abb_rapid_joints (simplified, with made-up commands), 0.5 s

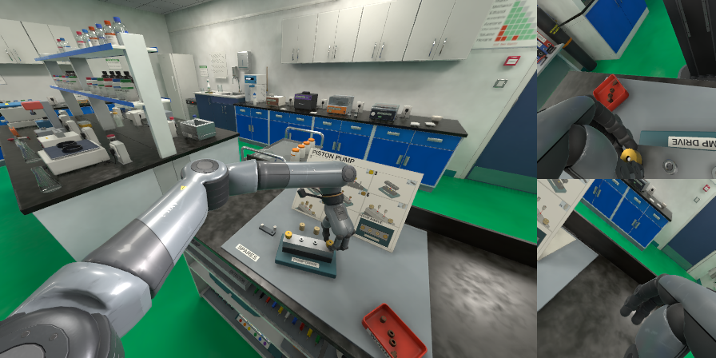R joints 36 125 -45 112 -77 41 -154, 490 -415 221, 0 1 -100, 97 -22 -1, 56, tips 17 11 124, 27 83 125, 6 83 124, -16 83 121. L joints 87 36 -80 74 126 -79 -85, 568 7 108, 8 6 -100, 70 71 10, 12, tips 20 -30 123, 25 -60 125, 6 -56 124, -14 -43 56. Torso joints 606. Base. Camera 135 35 584, 78 34 -52, 40 -92 0
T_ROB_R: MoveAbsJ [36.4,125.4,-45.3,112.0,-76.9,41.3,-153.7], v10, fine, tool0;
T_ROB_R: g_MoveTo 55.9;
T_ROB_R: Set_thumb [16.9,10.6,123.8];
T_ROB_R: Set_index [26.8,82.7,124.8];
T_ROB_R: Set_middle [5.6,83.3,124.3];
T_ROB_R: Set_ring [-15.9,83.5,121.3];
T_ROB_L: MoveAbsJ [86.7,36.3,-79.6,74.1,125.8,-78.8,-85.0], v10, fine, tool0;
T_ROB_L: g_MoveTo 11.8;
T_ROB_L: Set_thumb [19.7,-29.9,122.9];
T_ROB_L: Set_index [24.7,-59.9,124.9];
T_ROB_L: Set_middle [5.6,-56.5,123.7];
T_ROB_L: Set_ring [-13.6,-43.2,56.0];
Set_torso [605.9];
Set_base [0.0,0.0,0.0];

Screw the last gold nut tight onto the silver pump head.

T_ROB_R: MoveAbsJ [36.7,126.0,-45.4,112.4,-76.5,41.1,-153.8], v10, fine, tool0;
T_ROB_R: g_MoveTo 55.7;
T_ROB_R: Set_thumb [17.0,10.6,123.9];
T_ROB_R: Set_index [27.0,82.5,124.8];
T_ROB_R: Set_middle [5.6,83.1,124.2];
T_ROB_R: Set_ring [-15.4,83.7,121.3];
T_ROB_L: MoveAbsJ [89.4,28.8,-81.3,65.1,125.9,-92.7,-107.9], v80, fine, tool0;
T_ROB_L: g_MoveTo 0.1;
T_ROB_L: Set_thumb [21.5,-71.9,100.9];
T_ROB_L: Set_index [22.7,-33.0,112.0];
T_ROB_L: Set_middle [5.6,-40.6,114.5];
T_ROB_L: Set_ring [-13.4,-42.8,56.4];
